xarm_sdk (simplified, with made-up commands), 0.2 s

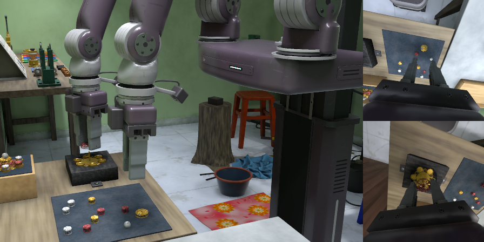R 476 -36 879, 1 0 -100, -44 90 0, 36. L 440 209 900, 6 0 -100, 4 100 0, 33. Base. Camera 631 869 1180, -38 -88 -27, -92 40 0
right.set_servo_cartesian([476.5, -36.1, 878.8, -179.8, 0.7, -153.9])
right.set_gripper_position(323)
left.set_servo_cartesian([440.3, 209.2, 900.0, 180.0, 3.3, 177.7])
left.set_gripper_position(297)
base.move(0.0, 0.0, 0.0)

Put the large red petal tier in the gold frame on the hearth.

right.set_servo_cartesian([475.9, -36.6, 877.7, -179.9, 0.4, -153.9])
right.set_gripper_position(301)
left.set_servo_cartesian([434.0, 208.9, 898.1, 180.4, 0.0, 176.2])
base.move(-0.2, 0.1, 0.0)
